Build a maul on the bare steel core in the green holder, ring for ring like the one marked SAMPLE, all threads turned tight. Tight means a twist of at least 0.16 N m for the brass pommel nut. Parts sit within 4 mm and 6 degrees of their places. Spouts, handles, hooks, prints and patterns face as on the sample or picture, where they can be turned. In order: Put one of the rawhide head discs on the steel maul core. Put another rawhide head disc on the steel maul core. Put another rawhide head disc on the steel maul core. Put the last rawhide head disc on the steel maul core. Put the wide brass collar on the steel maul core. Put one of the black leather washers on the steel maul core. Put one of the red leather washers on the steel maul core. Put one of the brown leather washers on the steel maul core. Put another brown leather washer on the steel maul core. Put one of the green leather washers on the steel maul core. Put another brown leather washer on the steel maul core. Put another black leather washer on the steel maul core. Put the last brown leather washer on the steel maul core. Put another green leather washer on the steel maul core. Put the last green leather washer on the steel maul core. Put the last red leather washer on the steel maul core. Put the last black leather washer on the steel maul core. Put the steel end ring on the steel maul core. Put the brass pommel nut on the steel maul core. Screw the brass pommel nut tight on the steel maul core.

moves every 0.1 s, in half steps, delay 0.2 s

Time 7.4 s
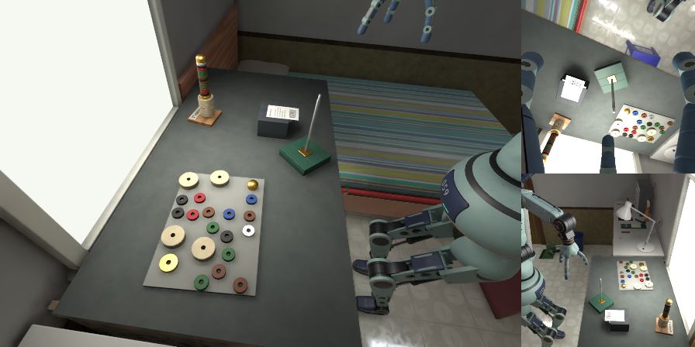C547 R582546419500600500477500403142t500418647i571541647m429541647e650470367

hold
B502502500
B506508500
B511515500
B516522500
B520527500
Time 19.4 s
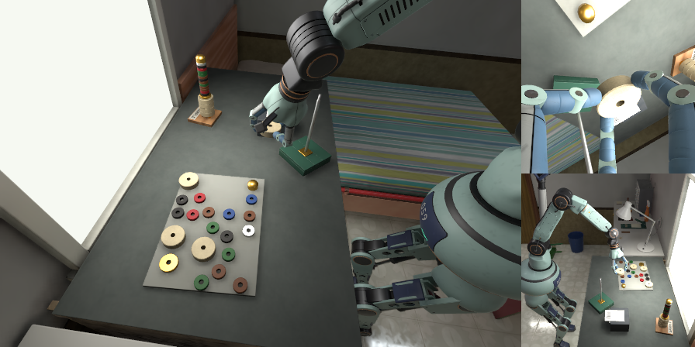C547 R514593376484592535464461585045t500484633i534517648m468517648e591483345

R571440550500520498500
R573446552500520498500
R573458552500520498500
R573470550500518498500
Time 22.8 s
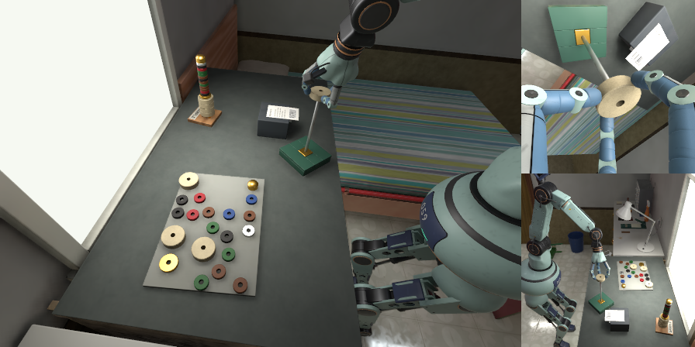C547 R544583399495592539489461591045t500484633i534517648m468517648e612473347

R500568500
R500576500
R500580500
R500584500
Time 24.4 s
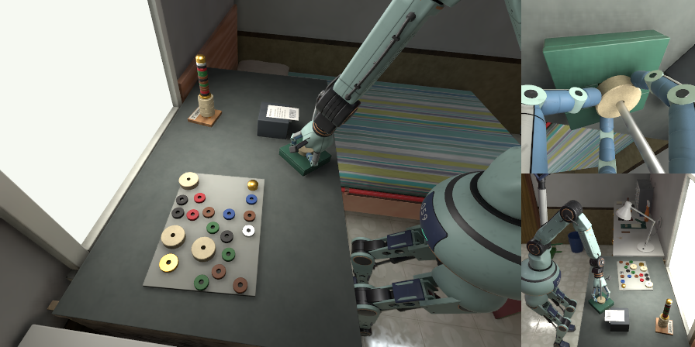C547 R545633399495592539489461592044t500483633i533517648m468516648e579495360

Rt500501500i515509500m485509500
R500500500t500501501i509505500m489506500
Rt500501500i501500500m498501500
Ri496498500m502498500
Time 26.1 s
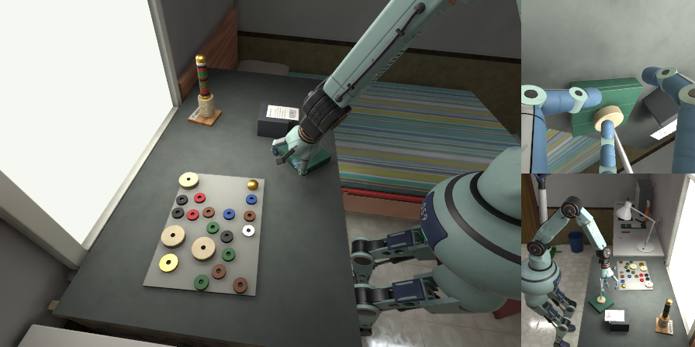C547 R528626383489592538473461588062t500484633i543525647m456525647e579493351

R402498476498470502500
R400500480498472502500
R402502480500472500500
R402502482500470500500
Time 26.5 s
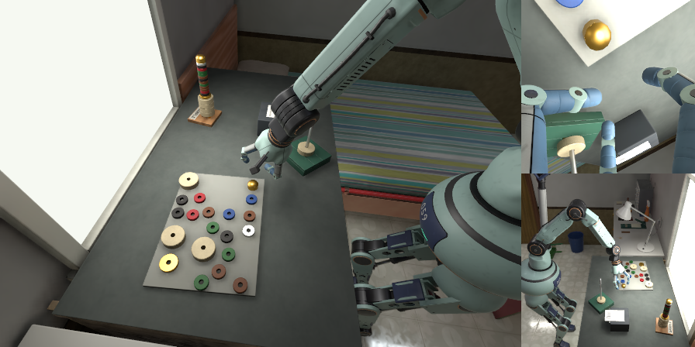C547 R506625376481592534455461580062t500484633i543525647m456525647e573499348

R402504484500472502500
R400506484500472502500
R402508484500470502500
R404510484500472502500
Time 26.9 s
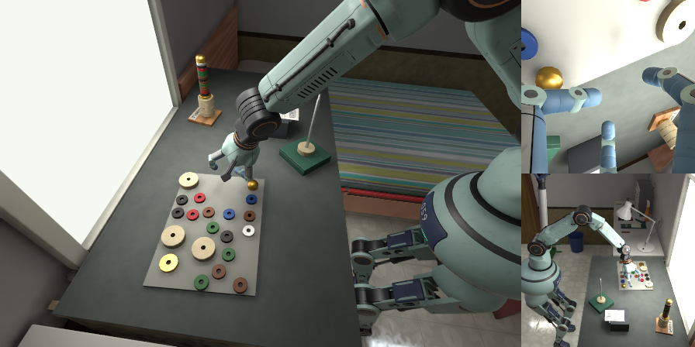C547 R484626372475592530439461569062t500484633i543525647m456525647e565508347

R412512485500474502500
R429516488498478502500
R449514492498484502500
R474508496
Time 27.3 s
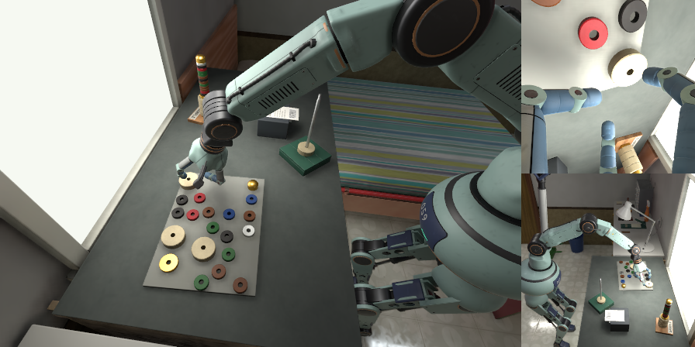C547 R464629367469592524426461555062t500484633i543525647m456525647e557522346

hold
hold
hold
R500522500
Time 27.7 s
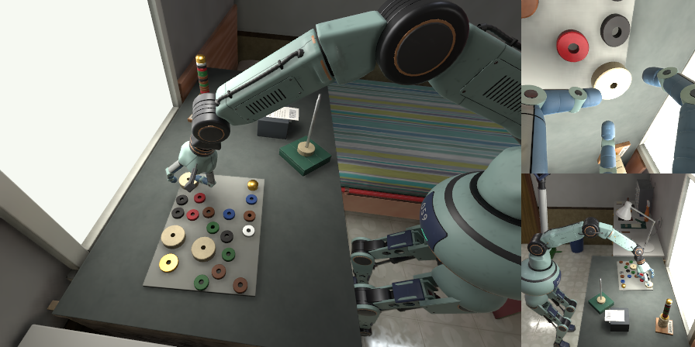C547 R459630366468592522423461551062t500484633i543525647m456525647e554529346

R500542498
R500542500
R500530500
R500516500
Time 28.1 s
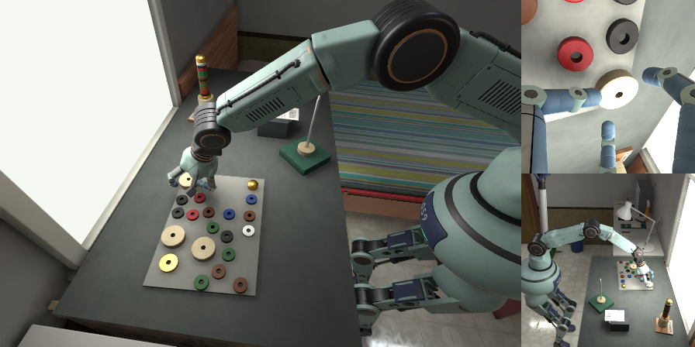C547 R459636366468592522424461551062t500484633i543525647m456525647e553532346

hold
hold
Ri491495500m510495500
Ri488493500m512493500
Ri488493500m512493500
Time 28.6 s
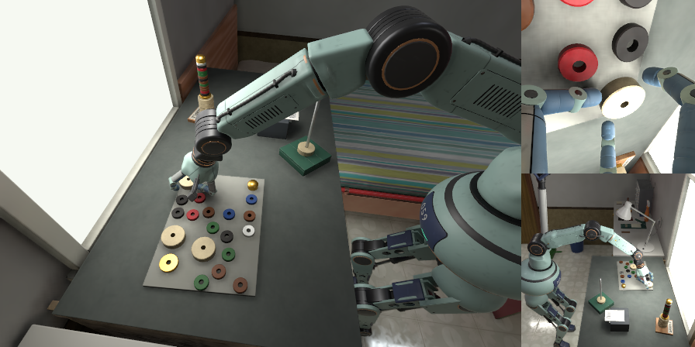C547 R459639366467592522424461551062t500484633i543525647m456525647e552534346

Ri491495500m509494500
Ri490495499m510494499
Ri488495499m512495499
hold
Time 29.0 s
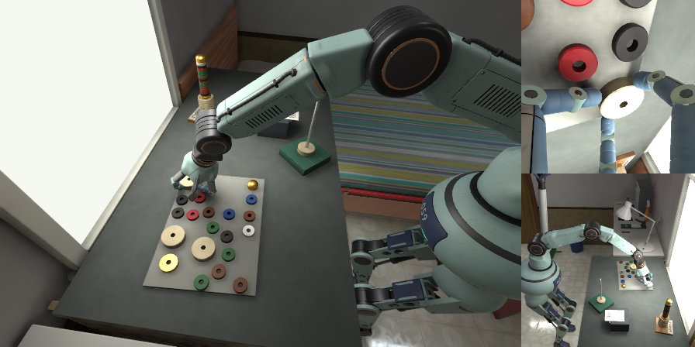C547 R459639366467592522424461551046t500484633i534518647m466518647e552534346

Rm511498499
Ri488497498
hold
hold
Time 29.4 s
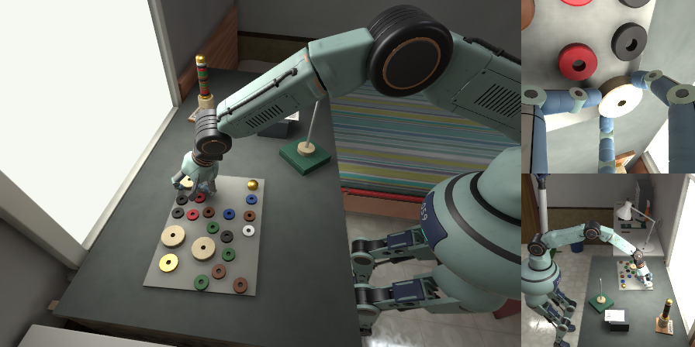C547 R459638366467592522424461551044t500484633i533517648m467516648e552534346

R504484502
R508462503
R523436508500508500500
R541424513500516500500
R556418517500522500500
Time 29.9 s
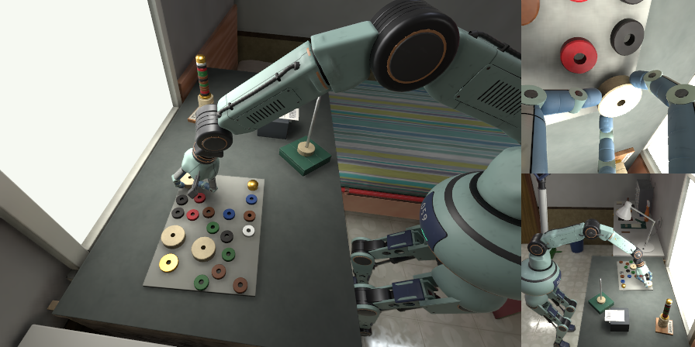C547 R460634366467592522424461551044t500484633i533516648m467516648e554530346

R566424520500524498500
R572426524500524498500
R576430526500524498500
R581432527502526498500
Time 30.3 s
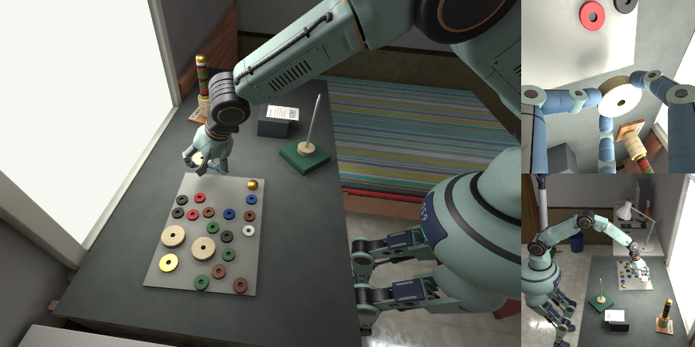C547 R471618370471592526432461562044t500484633i533516648m467516648e562513347

R581436527502526498500
R583438529500526498500
R585442529500524498500
R585444529500524498500
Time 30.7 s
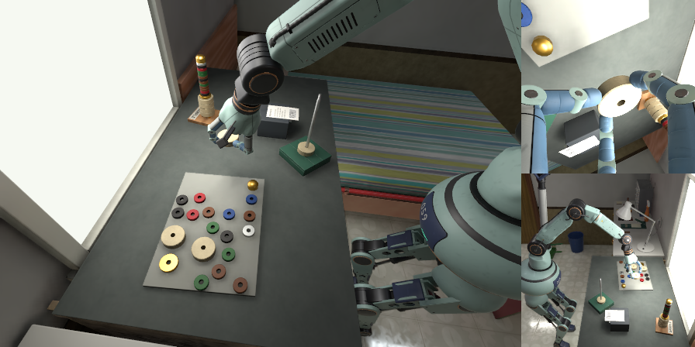C547 R488603377476592532445460573044t500484633i533516648m467516648e575497347

R585446531500526498500
R587448533500526498500
R589452532500526498500
R593454532500526500500
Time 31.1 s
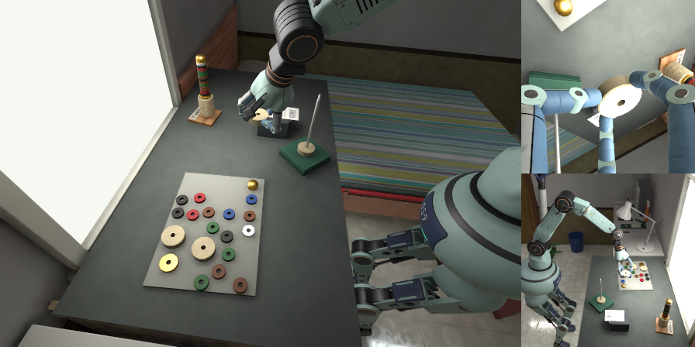C547 R507591384482592535459461582044t500484633i533516648m467516648e589485348

R593460534500526500500
R591468534500524498500
R589476534500524498500
R575488528502520498500
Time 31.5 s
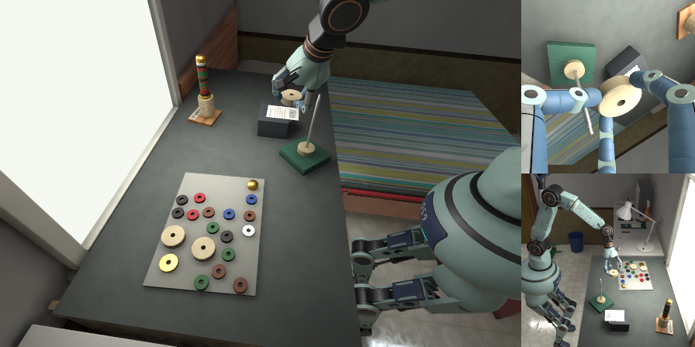C547 R527581392489592537476461589044t500484633i533516648m467516648e604476347

R556496521502514498500
R529500512500508498500
R508500503
hold
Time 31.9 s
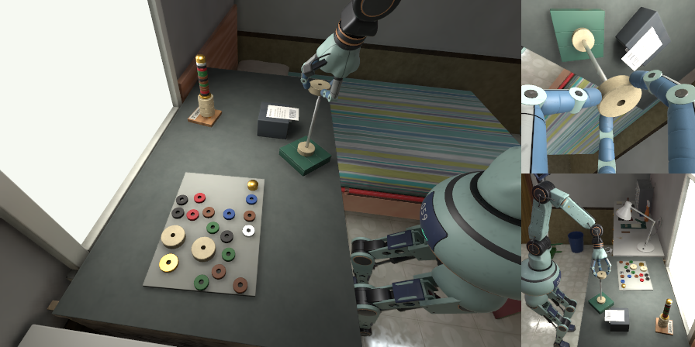C547 R544578398495592539489461591044t500484633i533516648m467516648e614472346

hold
R498504498
R496510498
R498514500
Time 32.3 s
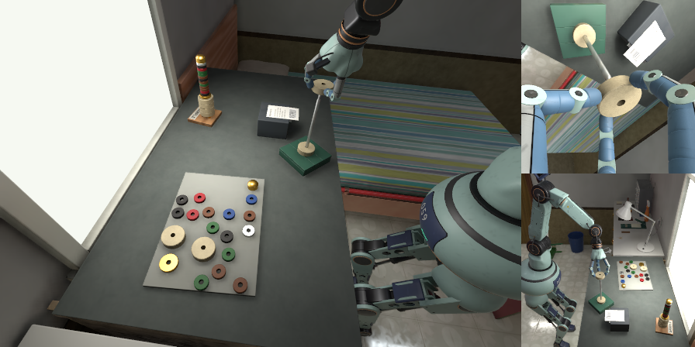C547 R545578399496592539490461592044t500484633i533516648m467516648e615472346

R500514500
R500514500
R498516500
R500528500
